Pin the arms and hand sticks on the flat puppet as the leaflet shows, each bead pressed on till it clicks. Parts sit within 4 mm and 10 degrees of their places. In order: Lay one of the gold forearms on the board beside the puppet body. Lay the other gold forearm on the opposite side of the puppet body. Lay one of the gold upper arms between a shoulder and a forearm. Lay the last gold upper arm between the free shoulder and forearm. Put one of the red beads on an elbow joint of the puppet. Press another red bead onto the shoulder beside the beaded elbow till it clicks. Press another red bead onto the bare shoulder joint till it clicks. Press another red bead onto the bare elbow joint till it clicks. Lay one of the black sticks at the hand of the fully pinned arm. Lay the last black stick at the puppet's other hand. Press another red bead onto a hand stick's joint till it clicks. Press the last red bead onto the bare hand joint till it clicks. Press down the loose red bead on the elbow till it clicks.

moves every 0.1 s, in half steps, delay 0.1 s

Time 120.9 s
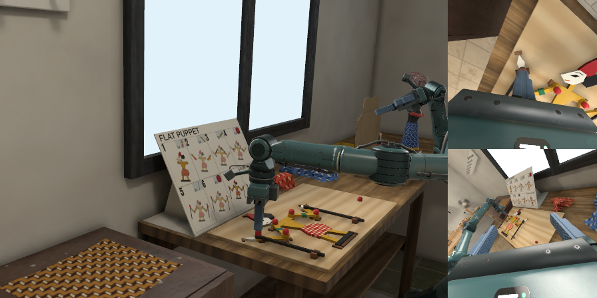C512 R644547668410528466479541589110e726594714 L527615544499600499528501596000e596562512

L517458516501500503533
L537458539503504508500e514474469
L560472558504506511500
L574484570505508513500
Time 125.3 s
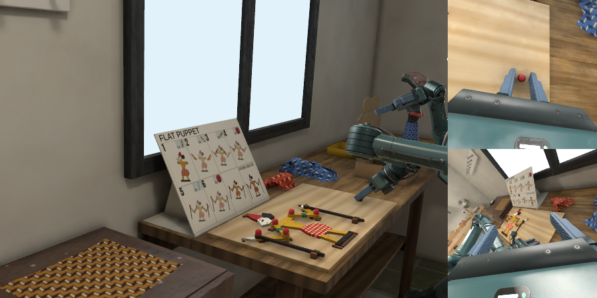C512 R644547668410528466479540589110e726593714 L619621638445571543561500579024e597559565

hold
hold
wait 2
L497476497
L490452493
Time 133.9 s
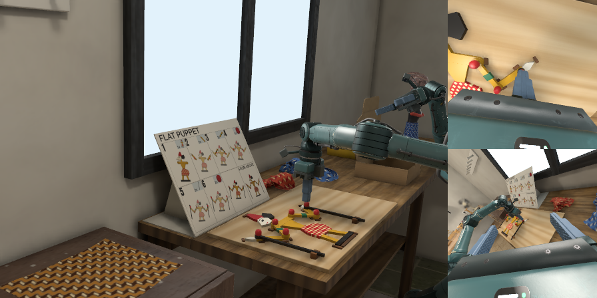C512 R644547668410528466479540589110e726593714 L569615607499600500560501580000e593552536

L502454495502500501540
L504444491508500510540
L505442485515500520540
L507442479520500524540
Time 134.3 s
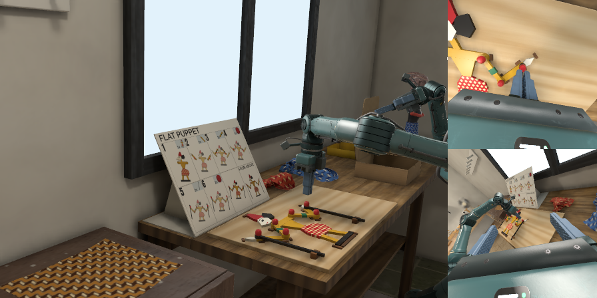C512 R644547668410528466479541589110e726593714 L569608606496600502560501580008e594548533

L511444476522500525540
L512446473521500527540
L512448468521500527535
L513450466521500527500
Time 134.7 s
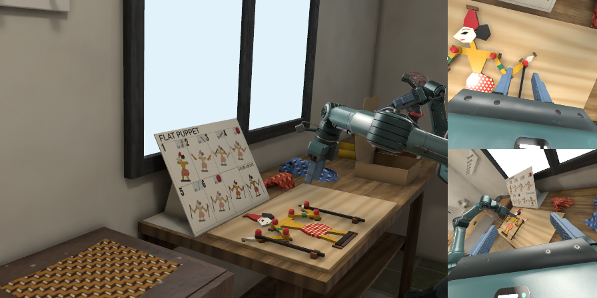C512 R644547668410528466479541589110e726593714 L571594600475595519560500580049e599543513

L513450466521500527500
L513450466521500527500
L513452466521500527500
L514454469520500524500
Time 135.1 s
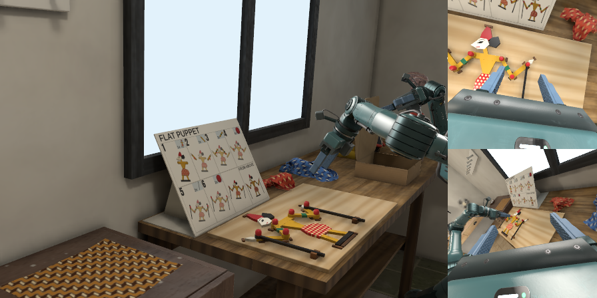C512 R644547668410528466479541589110e726593714 L574583592456584533560500580070e606544498

L512460473517500521500
L508468477512500517500
L505478485509500513500e521504472
L503490493
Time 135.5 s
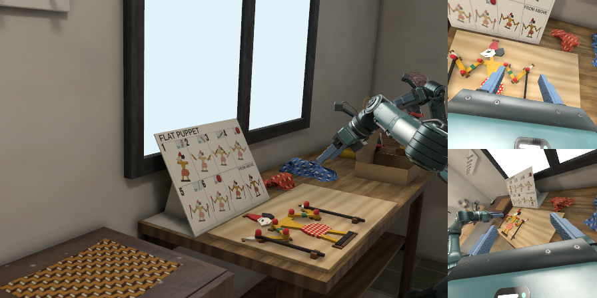C512 R644547668410528466479541589110e726593714 L577575587445572542560500580070e612546489

hold
L500500500
hold
hold
hold
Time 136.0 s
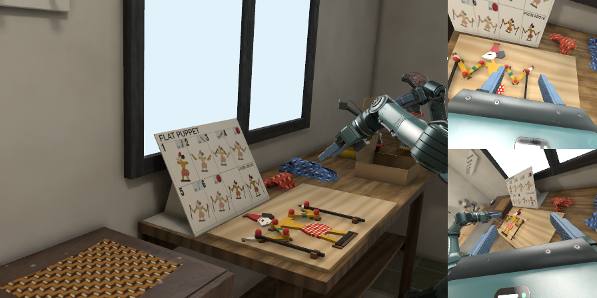C512 R644547668410528466479541589110e726593714 L577574586444571543560500580070e612546488

L487510485496498494460
L475522469491494487460
L460532451485492480460
L454538442482492477460
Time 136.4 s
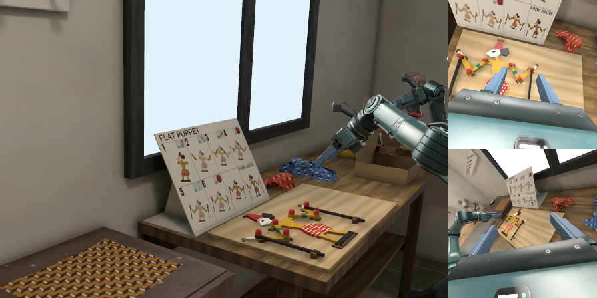C512 R644547668410528466479540589110e726593714 L573577582447576538558500582057e612547488

L448544435482490472460
L445548432480490471460
L445550432481490469465e492504507
L447550432481490469500e491498511
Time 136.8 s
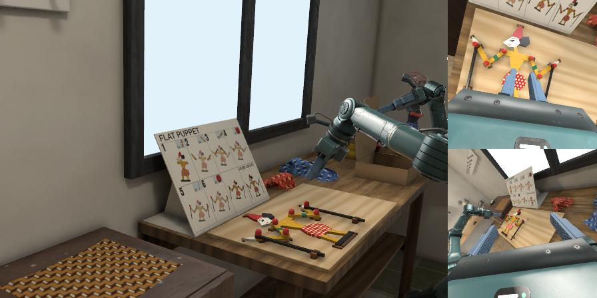C512 R644547668410528466479541589110e726593714 L561588566465591522551500586017e612550487

L448552435483488470500
L453554439482490472500
L458552446483492475500
L463548455486492476500
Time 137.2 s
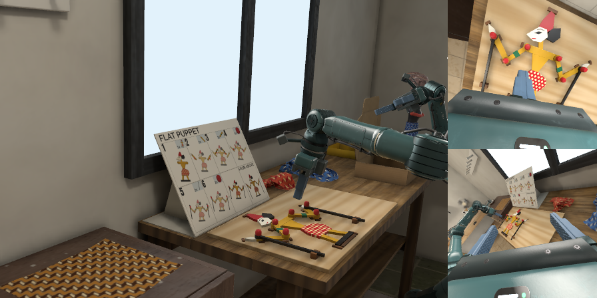C512 R644547668410528466479541589110e726593714 L551599553484598508545500589000e608551491

L471550463490492478500
L475554469489492480500
L484548477491494487500
L492536490496498494500
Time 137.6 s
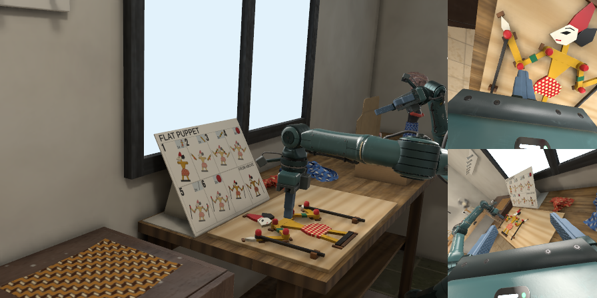C512 R644547668410528466479541589110e726593714 L546610546499600500540500591000e604553497

L497520497
hold
hold
hold
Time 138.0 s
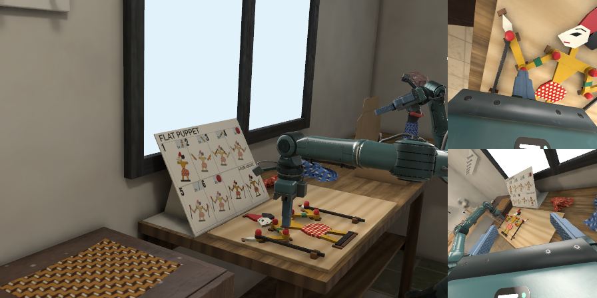C512 R644547668410528466479540589110e726593714 L545613546499600500540500592000e603554497

hold
L502504501
L501510503
L501514503
L500510500
L500508500
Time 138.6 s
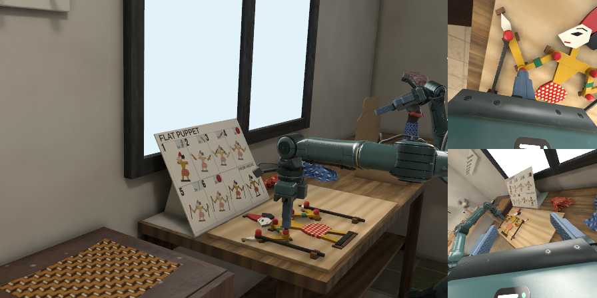C512 R644547668410528466479541589110e726593714 L546615546499600500540500591000e603555497

L500508500
L500508500
hold
hold
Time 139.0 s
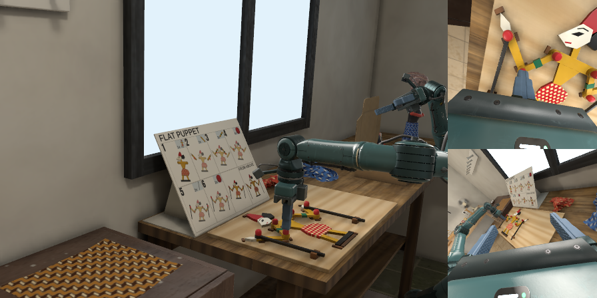C512 R644547668410528466479541589110e726593714 L546615546499600500540500591000e603555497

L500512500
L500518500
L501524498
L499528497
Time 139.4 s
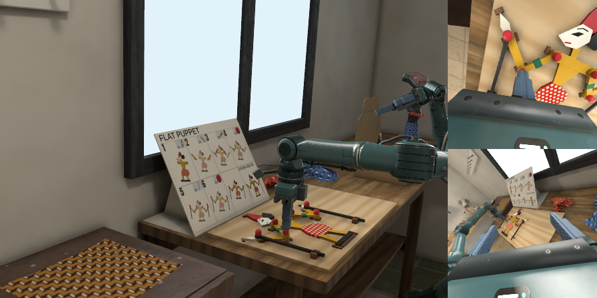C512 R644547668410528466479541589110e726593714 L546615547498600501540500591000e603555497

L499532497
L501534498
hold
hold
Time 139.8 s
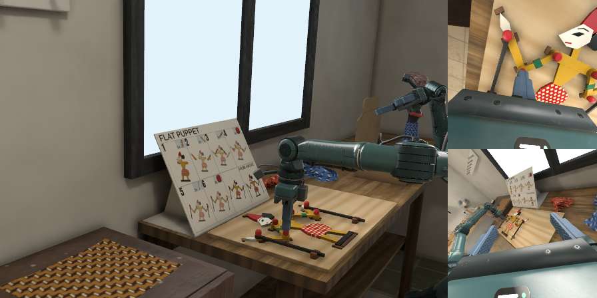C512 R644547668410528466479540589110e726594714 L546615546498600501540500592000e603556497

hold
L501516498
L501498498
L501478498
L503458497499500502540
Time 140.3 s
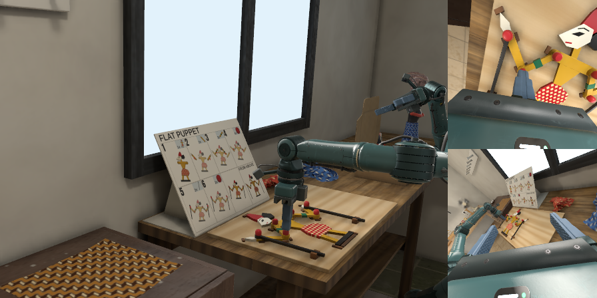C512 R643547668410528466479541589110e726593714 L546615546499600500540500591000e603555497

L508452497506500511540e520478474
L511456494510500522540e535488452
L517462492514500528540
L517466492515500531540
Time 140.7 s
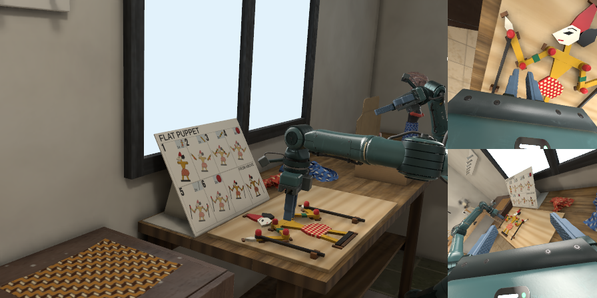C512 R644547668410528466479541589110e726593714 L547606545491600503540500591021e607553492

L519468493515500531540
L521470492515500531500
L521472492515500531500
L522472490514500533500
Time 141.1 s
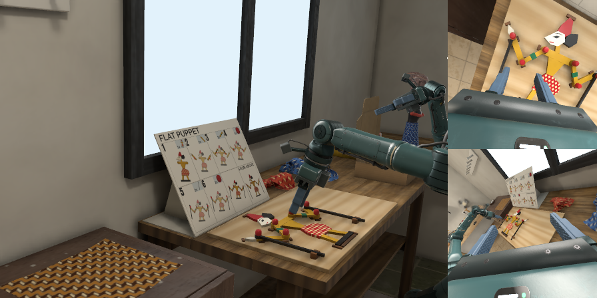C512 R644547668410528466479541589110e726593714 L552599543466593515540500591061e620558477

L524472491514500533500
L525472489515500531500
L524476491514500528500
L521480492513500525500
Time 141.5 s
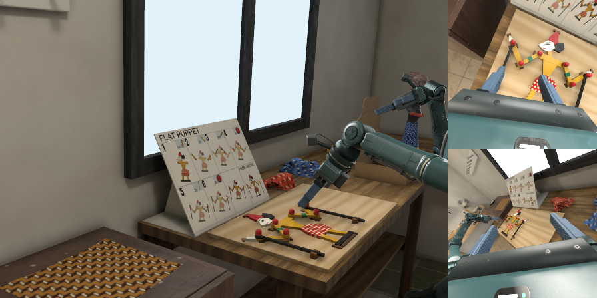C512 R644547668410528466479541589110e726593714 L557593541445580524540500592070e632565468

L516484494511500520500
L511490494507500514500
L505496498
hold
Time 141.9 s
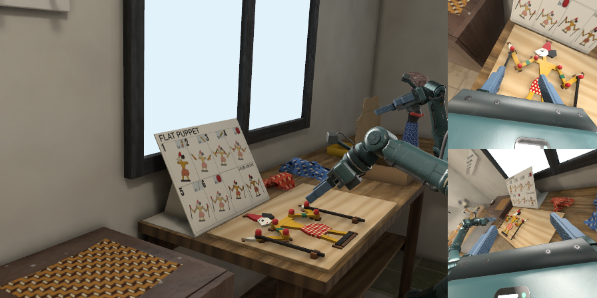C512 R644547668410528466479541589110e726593714 L560590540435571528540500592070e639569465

hold
L500500500
hold
hold
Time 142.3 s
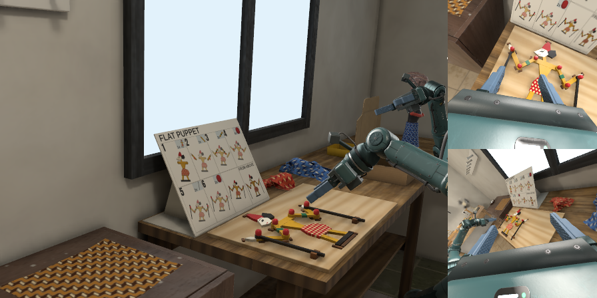C512 R644547668410528466479541589110e726593714 L560590540435571528540500592070e639569465

hold
hold
hold
hold
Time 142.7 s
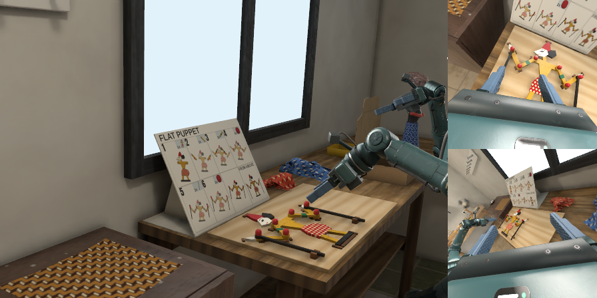C512 R644547668410528466479541589110e726593714 L560589540435571528540500592070e639569465

hold
hold
hold
hold
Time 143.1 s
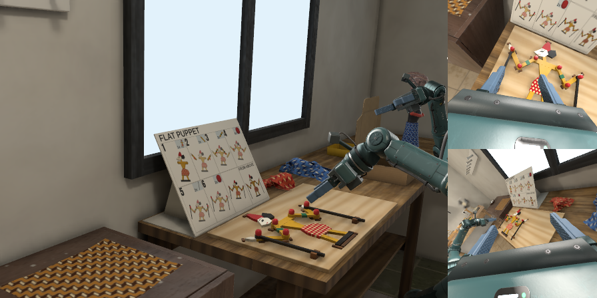C512 R644547668410528466479541589110e726593714 L560589540435571528540500592070e639569465

done
